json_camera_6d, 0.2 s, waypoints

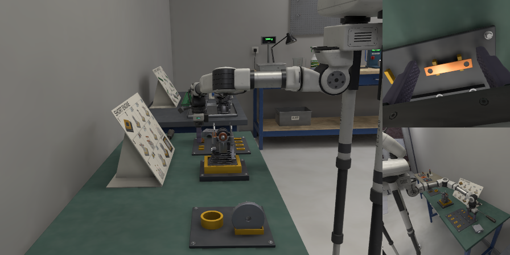R 38 48 1671, 3 97 23, 5 -23 97, 80. Base. Camera 1290, -4 -97 -23
{"arm": {"position": [0.038, 0.048, 1.671], "rotation": [-0.998, 0.019, 0.052, 0.046, -0.234, 0.971], "gripper": 0.080}, "base": [0.000, 0.000, 0.000]}

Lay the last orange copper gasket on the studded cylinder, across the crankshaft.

{"arm": {"position": [0.038, 0.048, 1.671], "rotation": [-0.999, 0.018, 0.051, 0.046, -0.235, 0.971], "gripper": 0.080}, "base": [0.000, 0.000, 0.000]}
